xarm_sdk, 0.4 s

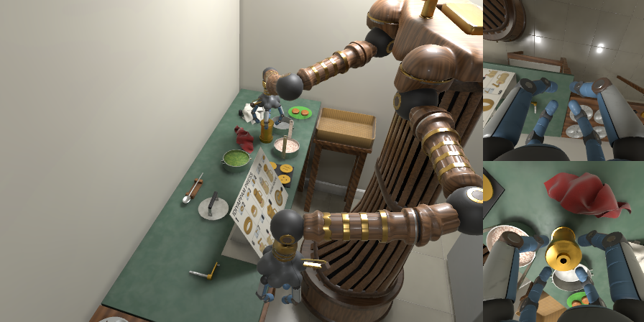R 533 -407 128, 0 -1 -100, -10 -100 1, 83, tips 0 -52 179, 51 0 178, 0 51 179, -51 0 179. L 498 720 304, 0 0 -100, -64 77 0, 40, tips 0 30 179, 29 0 179, 0 -30 179, -29 0 179. Base. Camera 575 1267 1246, 5 -76 -65, -100 -7 1
right.set_servo_cartesian([533.1, -406.8, 128.3, 179.7, 0.2, -5.6])
right.set_gripper_position(362)
right.move_thumb(0.0, -51.6, 179.1)
right.move_index(51.4, -0.3, 178.4)
right.move_middle(-0.3, 51.2, 178.6)
right.move_ring(-51.1, 0.4, 179.3)
left.set_servo_cartesian([498.4, 720.3, 304.0, 179.9, 0.1, -140.0])
left.set_gripper_position(174)
left.move_thumb(0.0, 29.9, 179.4)
left.move_index(29.4, 0.0, 179.0)
left.move_middle(0.0, -29.7, 178.9)
left.move_ring(-29.2, 0.0, 179.0)
base.move(0.0, 0.0, 0.0)

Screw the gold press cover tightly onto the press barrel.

right.set_servo_cartesian([532.9, -407.1, 127.5, 180.0, 0.0, 22.4])
right.move_thumb(0.0, -51.6, 179.2)
right.move_index(51.2, -0.3, 178.4)
right.move_middle(-0.4, 51.2, 178.7)
right.move_ring(-51.0, 0.4, 179.3)
left.set_servo_cartesian([498.5, 720.4, 303.8, 180.0, 0.1, -140.0])
left.set_gripper_position(173)
left.move_index(29.8, 0.0, 179.1)
left.move_middle(0.0, -29.4, 179.1)
left.move_ring(-29.5, 0.0, 179.1)
base.move(0.0, 0.1, 0.0)
